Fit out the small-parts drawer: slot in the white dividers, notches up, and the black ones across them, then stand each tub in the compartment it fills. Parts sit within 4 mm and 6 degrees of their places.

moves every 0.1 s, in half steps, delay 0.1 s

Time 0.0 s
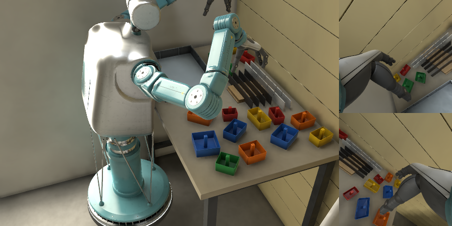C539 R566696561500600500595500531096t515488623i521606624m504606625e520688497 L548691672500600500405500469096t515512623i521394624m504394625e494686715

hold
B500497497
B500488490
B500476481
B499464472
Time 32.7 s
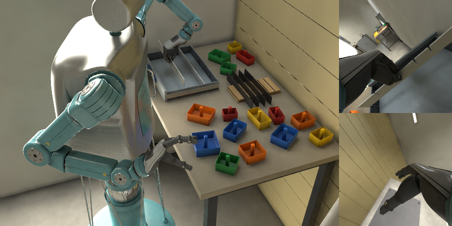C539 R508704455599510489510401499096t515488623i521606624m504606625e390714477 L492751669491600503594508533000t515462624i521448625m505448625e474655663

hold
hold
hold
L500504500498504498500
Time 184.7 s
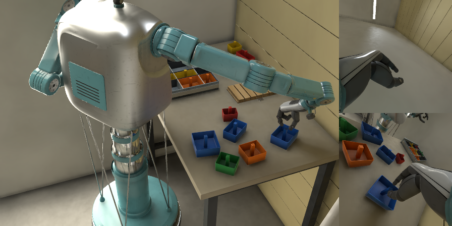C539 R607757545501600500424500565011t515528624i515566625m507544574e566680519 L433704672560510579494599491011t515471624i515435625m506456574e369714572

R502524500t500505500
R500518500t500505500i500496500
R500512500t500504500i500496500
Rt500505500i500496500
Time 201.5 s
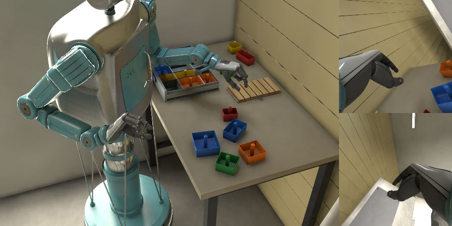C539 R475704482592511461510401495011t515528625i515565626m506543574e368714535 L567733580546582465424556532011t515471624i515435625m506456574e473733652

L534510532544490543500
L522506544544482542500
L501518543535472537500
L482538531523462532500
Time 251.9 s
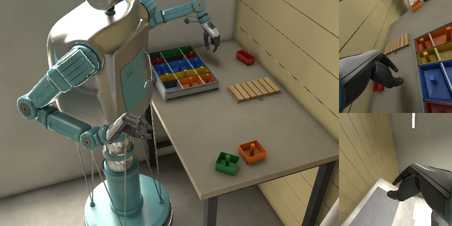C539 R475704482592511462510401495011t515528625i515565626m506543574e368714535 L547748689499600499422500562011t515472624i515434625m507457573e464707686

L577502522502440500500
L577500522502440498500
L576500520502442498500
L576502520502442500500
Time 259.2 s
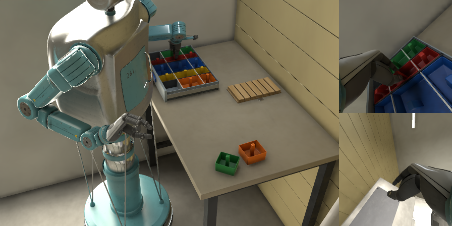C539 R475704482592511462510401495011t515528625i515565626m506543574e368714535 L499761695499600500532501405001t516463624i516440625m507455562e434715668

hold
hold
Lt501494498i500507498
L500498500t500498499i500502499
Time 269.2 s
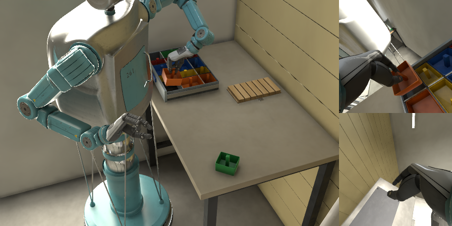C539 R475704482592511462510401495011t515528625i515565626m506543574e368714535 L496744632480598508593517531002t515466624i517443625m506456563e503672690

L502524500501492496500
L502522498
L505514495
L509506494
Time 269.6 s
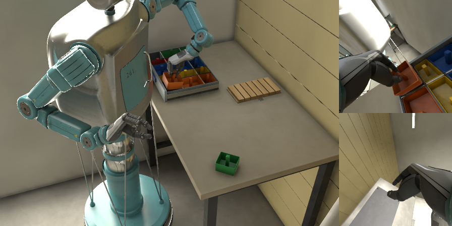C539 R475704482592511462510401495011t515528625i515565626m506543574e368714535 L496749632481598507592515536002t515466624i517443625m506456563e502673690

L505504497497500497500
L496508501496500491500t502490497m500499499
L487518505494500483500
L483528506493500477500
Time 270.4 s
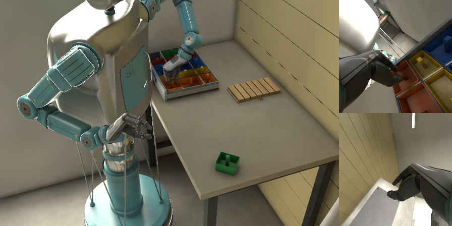C539 R475704482592511462510401495011t515528625i515565626m506543574e368714535 L494759633501600500594499535003t516466624i517443625m506455562e501668691

L500512500
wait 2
Lt502492498i501508498
L500498500t500497499i500503499
Lt500501500i500499500
Lt500501500
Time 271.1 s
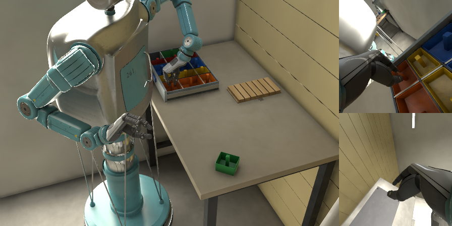C539 R475704482592511462510401495011t515528625i515565626m506543574e368714535 L494761633502600500594498535003t516466624i517443626m506455562e500669691

Lt500502500i500498500
Lt500502500i500498500
Lt500505500i499494500m500500502
Lt500503500m500503504
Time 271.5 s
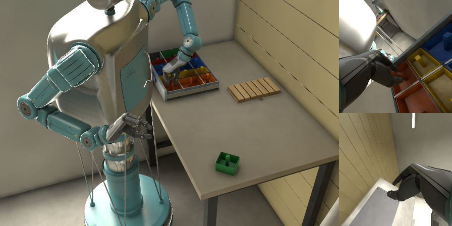C539 R475704482592511462510401495011t515528625i515565626m506543574e368714535 L494761633502600500594498535007t515469624i516440626m506455562e500669691

L500492500m500503506
L500480500m500500505
L505462493498498500500m500500504
L512444479498496500500
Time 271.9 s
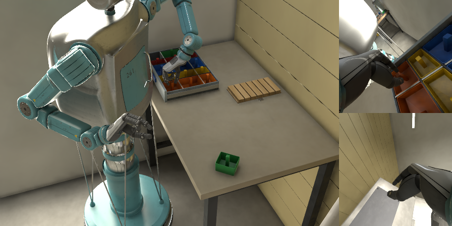C539 R475704482592511462510401495011t515528625i515565626m506543574e368714535 L494759633502600500594498535011t515472624i516435626m507457568e500668691

L523444454500492500500m500500502
L533456427500488502500m500500502
L538474410500484502500m500500502
L538488404500482500500m500500502e537596461
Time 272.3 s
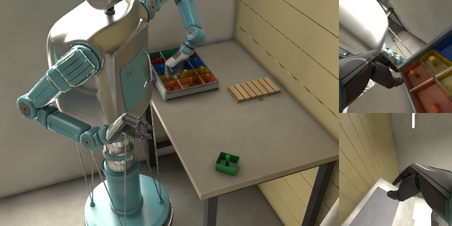C539 R475704482592511461510401495011t515528625i515565626m506543574e368714535 L498748623502600499591498540011t515472624i516435626m507457571e502669690

L538496402500482500500m500500502
L540498403500482500500
L540500403500482500500m500499501
L540500403498482500500
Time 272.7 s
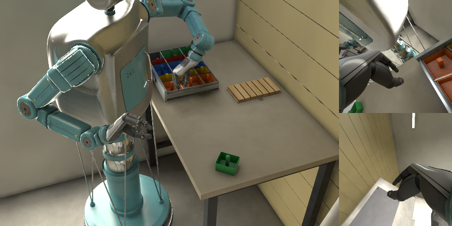C539 R475704482592511461510401495011t515528625i515565626m506543574e368714535 L506747603501600500585499552011t515472624i516435626m507457573e510690680

L540500403498482500500
L540500403500482500500
L540500403500484498500
L540500403500482498500
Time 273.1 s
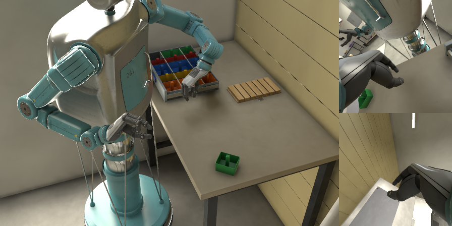C539 R475704482592511461510401495011t515528625i515565626m506543574e368714535 L515747582501600500578499563012t515472624i516435626m507456574e518703662

L541500405498482500500
L541500405498482500500
L541500405500482500500
L540500403500482498500
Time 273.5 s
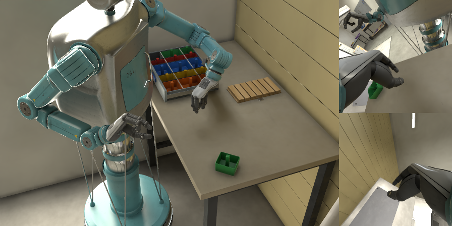C539 R475704482592511461510401495011t515528625i515565626m506543574e368714535 L523747561500600500569500572012t515472624i516435626m507456574e524708644

L540498403498484498500
L540498403498484498500
L541500405498482498500
L541502405500482500500
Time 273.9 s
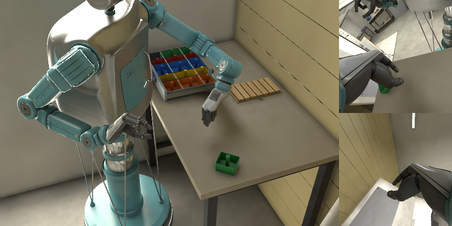C539 R475704482592511461510401495011t515528625i515565626m506543574e368714535 L532746540500600500560500580012t515472624i516435626m507456574e527708624

L541506405500482500500
L541512405498482498500
L537524416498484498500
L532536432498486498500
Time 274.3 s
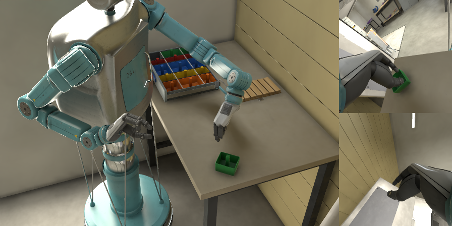C539 R475704482592511461510401495011t515528625i515565626m506543574e368714535 L540748520499600500549500587012t515472624i516435626m507456574e527704604

L521536454
L510528479500496498500
L505518495
hold
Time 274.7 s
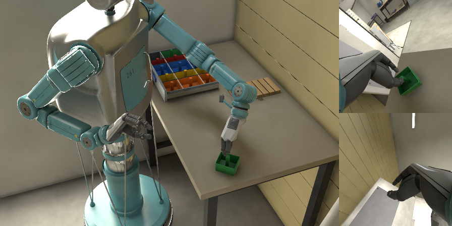C539 R475704482592511461510401495011t515528625i515565626m506543574e368714535 L544754509499600500543500590012t515472624i516435626m507456574e524701591

hold
hold
L502512502
L502524502t500497500i500504500
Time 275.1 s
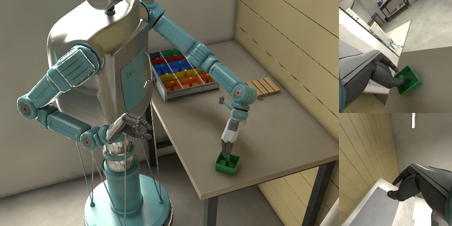C539 R475704482592511461510401495011t515528625i515565626m506543574e368714535 L544755509500600500543500590012t515472624i516435626m507456574e523701591

L500528500t500495500i500506500
L500524498498498498500t500495500i500506500e498500498
L500518500t500495500i501507500e504498499
L502514502500500500500t500495500i501506500e504496499
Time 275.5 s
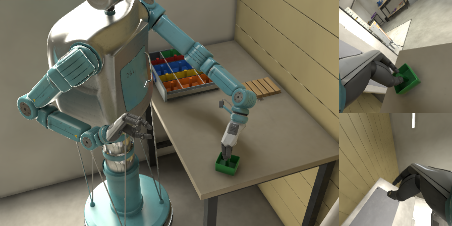C539 R475704482592511462510401495011t515528625i515565626m506543574e368714535 L545761509500600499542500591005t515468624i516440626m507456574e522702590

Lt500499500i501503499e502498498
Lt500495498i501507497m500500499
Lt500491497i501510496m500500497
Lt501489496i501511496
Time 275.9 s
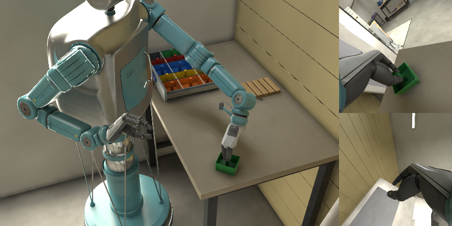C539 R475704482592511462510401495011t515528625i515565626m506543574e368714535 L545762509500600499542500591003t515467625i516442626m507456574e523701590

L500498500t502488496m500500497
L500488500m500500497
L500472500t501489497i502511496m500500497
L500444502500498500500
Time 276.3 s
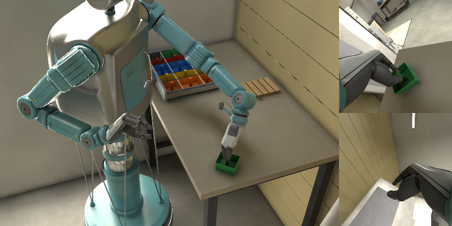C539 R475704482592511462510401495011t515528625i515565626m506543574e368714535 L545762509500600500542500591002t516466624i516443626m507456570e523701590

L504422507500494500500t501490497m500500497
L514414528502480498500
L525418550502464498500t501489497m500500497
L535438568502450498500
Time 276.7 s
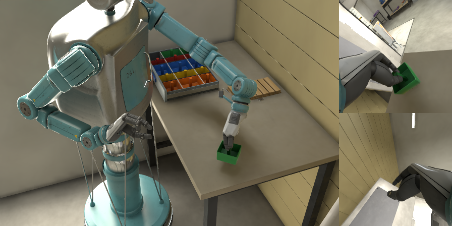C539 R475704482592511462510401495011t515528625i515565626m506543574e368714535 L546747512501600500536500593002t515466624i516443625m507456566e528699598

L542462579502442498500m500500497
L545482584503436497500
L545494584503436497500
L545500584503436497500
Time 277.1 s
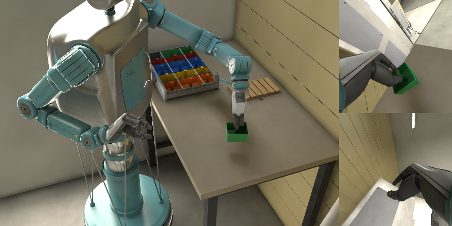C539 R475704482592511462510401495011t515528625i515565626m506543574e368714535 L555738528504600502496498600002t515466624i516443625m507456563e533699618

L545500584506436499500
L545498584506436499500e496496556
L545500584506436499500
L547502584506436499500
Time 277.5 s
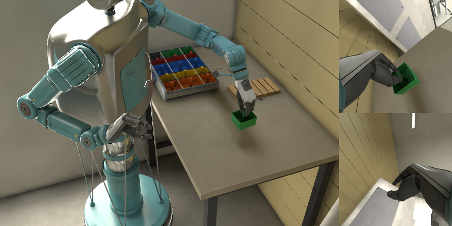C539 R475704482592511462510401495011t515528625i515565626m506543574e368714535 L565737546503600507451495587002t515466624i516443625m507456563e532700632

L547502584506436501500
L547500584506436501500
L548498586506436501500
L548500586506436501500
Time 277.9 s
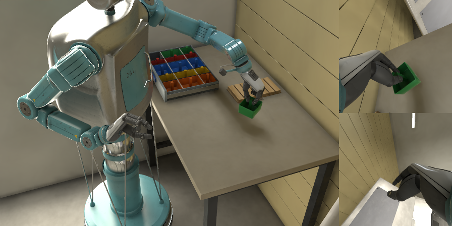C539 R475704482592511462510401495011t515528625i515565626m506543574e368714535 L575737565499599512416492554002t515466624i516443625m507456563e530700640

L548500586506436501500
L548500586505436503500e504488509
L548500586505436503500
L548500586505436503500
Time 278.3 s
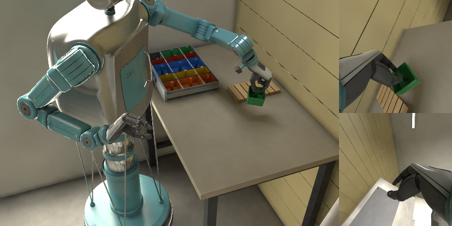C539 R475704482592511462510401495011t515528625i515565626m506543574e368714535 L585737583491599513401490510002t515466624i516443625m507456563e530699643

L548500586505438503500
L549500585505438505500
L548504586503438505500
L542512579503444503500t502489497m500499500
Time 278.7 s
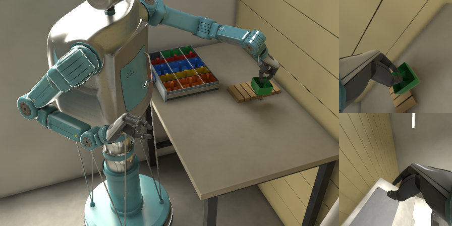C539 R475704482592511462510401495011t515528625i515565626m506543574e368714535 L595738601482598510408487463002t515466624i516443625m507456563e532696642

L535518566502452502500
L524520542500468502500
L513518520500484500500
L504510509502494500500
